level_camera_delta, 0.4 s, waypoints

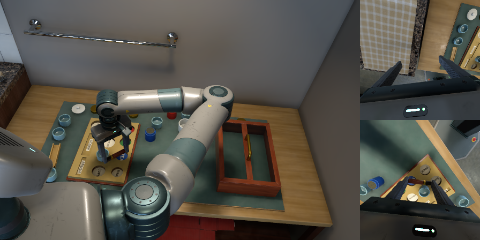R -169 921 671, 1 100 0, -81 1 -59, 79. L -677 735 720, 0 100 0, 96 0 27, 128. Base. Camera 1015, 6 73 68, 100 -8 0

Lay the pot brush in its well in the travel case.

R383506486500414500490 L499501500500500500500 B500500500
